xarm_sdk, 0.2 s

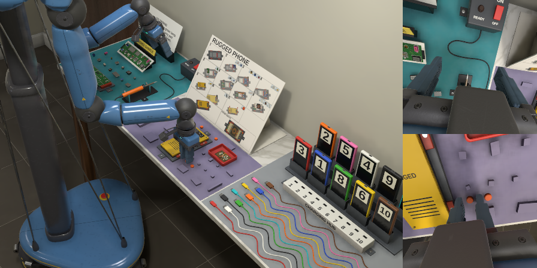R 419 -252 824, 0 0 -100, 45 -90 0, 22. L 402 269 967, 34 6 -94, 45 -89 11, 94. Base. Camera 189 -1775 2235, 14 75 -65, 98 -18 0
right.set_servo_cartesian([419.0, -251.9, 823.8, 179.9, 0.0, 26.5])
right.set_gripper_position(203)
left.set_servo_cartesian([401.5, 269.1, 967.4, 173.5, -18.9, 28.9])
left.set_gripper_position(850)
base.move(0.0, 0.0, 0.0)

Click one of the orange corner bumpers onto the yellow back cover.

right.set_servo_cartesian([420.1, -252.0, 816.5, 179.9, 0.1, 26.4])
